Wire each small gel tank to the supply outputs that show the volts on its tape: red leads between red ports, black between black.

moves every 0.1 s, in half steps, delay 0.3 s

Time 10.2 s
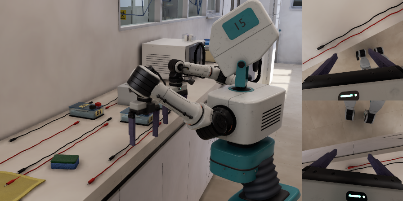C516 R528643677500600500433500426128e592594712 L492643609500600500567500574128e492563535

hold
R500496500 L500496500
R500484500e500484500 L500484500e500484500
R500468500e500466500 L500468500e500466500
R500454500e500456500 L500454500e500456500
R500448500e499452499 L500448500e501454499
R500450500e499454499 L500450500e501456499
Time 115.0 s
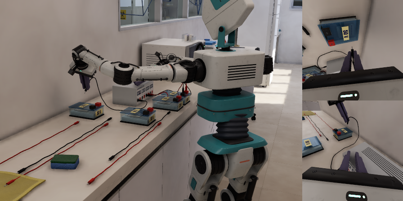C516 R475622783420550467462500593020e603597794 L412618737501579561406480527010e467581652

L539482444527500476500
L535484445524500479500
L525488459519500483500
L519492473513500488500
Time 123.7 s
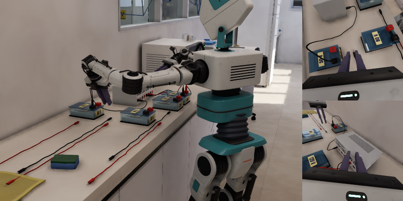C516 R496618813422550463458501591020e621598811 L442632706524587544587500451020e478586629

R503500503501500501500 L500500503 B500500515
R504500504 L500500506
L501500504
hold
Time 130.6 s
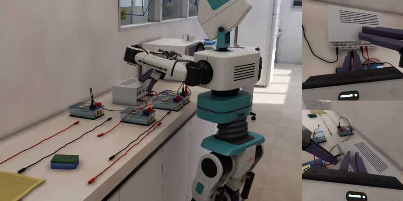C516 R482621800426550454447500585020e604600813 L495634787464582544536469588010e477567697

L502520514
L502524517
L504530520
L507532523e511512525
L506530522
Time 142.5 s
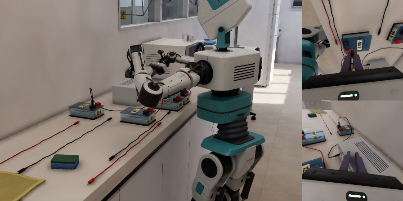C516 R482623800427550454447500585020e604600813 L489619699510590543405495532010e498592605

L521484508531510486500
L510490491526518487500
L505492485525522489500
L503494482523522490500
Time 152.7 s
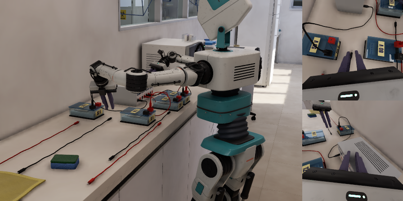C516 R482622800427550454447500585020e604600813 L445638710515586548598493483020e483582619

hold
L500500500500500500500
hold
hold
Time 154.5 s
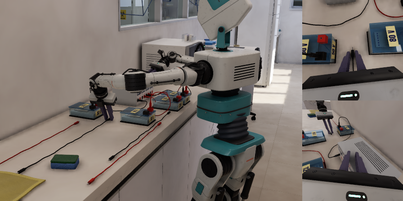C516 R482622800427550454447500585020e604600813 L444653710515587548595500470020e482583621

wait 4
L504490510501494499500
L509476522502486496500
L515466535503476495500
L520462547503470495500
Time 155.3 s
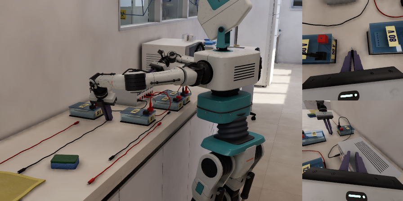C516 R482622800427550454447500585020e604600813 L444653710515587548596500471010e482583621

L526464554503468492500
L529468560503466492500
L533478564505464493500
L536484567506464492500
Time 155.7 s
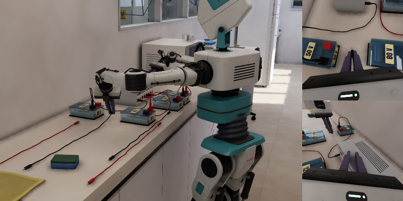C516 R482622800427550454447500585020e604600813 L448646719508585552599497489010e482582620

L536490567505464490500
L537492569503464492500
L538494570503464492500e476478548
L540494569505464490500e475474557
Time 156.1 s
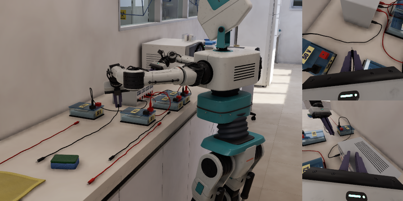C516 R482622800427550454447500585020e604600813 L456641733499583555598491516010e480581624

L543490564505464490500
L549490555503464492500
L555488547503464492500
L560484541505464490500
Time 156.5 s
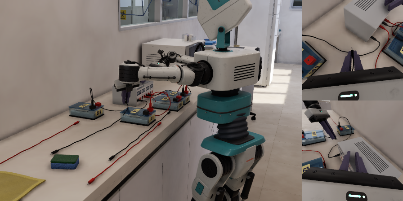C516 R482622800427550454447500585020e604600813 L464640748489582556590484541010e475576634

L561482539505464490500
L560484541503464492500e493470589
L554488549503464492500e499468602
R500500500 L545492557503464492500
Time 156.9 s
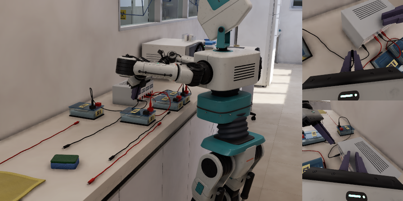C516 R482622800427550454447500585020e604600813 L477637759479582554574478563010e471572649

R495496488 L536496562503464492500
R489490475 L529498563505468493500
R488494468 L521500551503476495500
R488500468 L514500533503484497500
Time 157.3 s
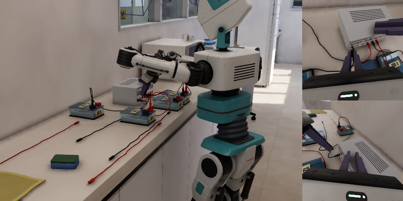C516 R482622800427550454447500585020e604600813 L488634770470582548553473580010e470566671

R493502480 L509498519503490497500
hold
L500500503
hold
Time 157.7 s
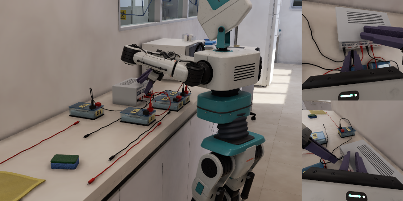C516 R480621793427550454447500585020e602600812 L492634780464582544538470587010e474565688

hold
hold
L503506503
L505514509500498500500
L505522514e506504519
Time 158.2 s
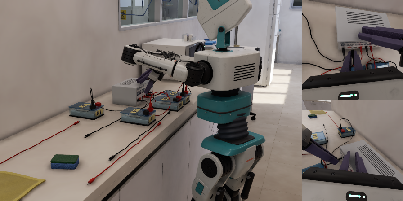C516 R480621793427550454447500585020e602600812 L492634781464582544537469587010e474565689

L505524517
L504528520
L504532520
L506530519
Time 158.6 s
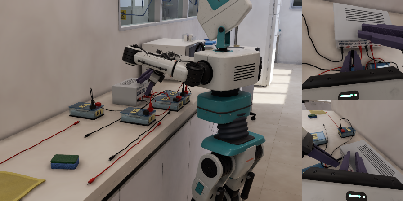C516 R480622793427550454447500585020e602600812 L493637783464582544536469588010e475566692

L505526517
L499518514
R500502500 L492508509
R500512500 L490502506
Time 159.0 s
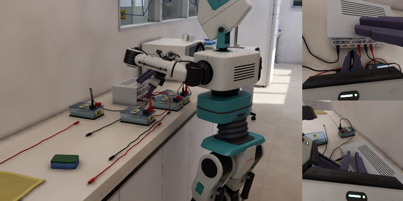C516 R480621793427550454447500585020e602600812 L494644787464582544536469588010e477570697

R500526500 L488500505
R500532500 L488500505
R500534500 L487500506
R501538501 L478498509
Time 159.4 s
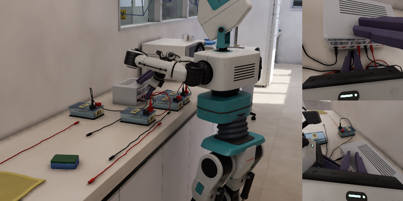C516 R480623793427550454447500585020e602600812 L492646789464582544536469588010e477571699

L468498512501498504500e501496501
L465498515e503492503
L462496515502498506500
L467498514
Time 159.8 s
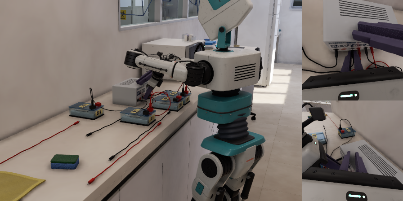C516 R479623793425547454447500585020e603602812 L490646790465583544537469588010e477572698

L471498512
L477500510
R498534504 L485500508503498503500
R498516504 L491500505
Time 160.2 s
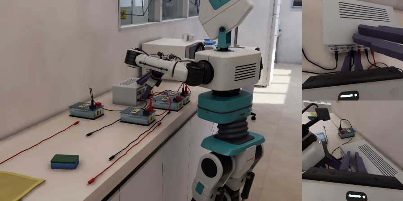C516 R480623793425547454447500585020e603603811 L489646790465583543537470588010e477571698

R500496503 L494500502
R501492501
R500492500 L494500502
hold
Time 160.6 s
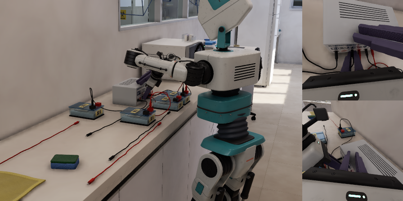C516 R479623793426549454447500585020e603602812 L489646790464583544537469588010e477571698

hold
L496500504500500500510
L496500504500500500507
hold
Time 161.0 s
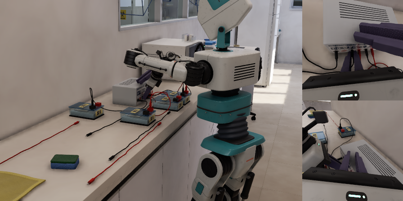C516 R480622793427550454447500585020e602600812 L489646790464582544537469588010e477571698

hold
L501502499
hold
hold
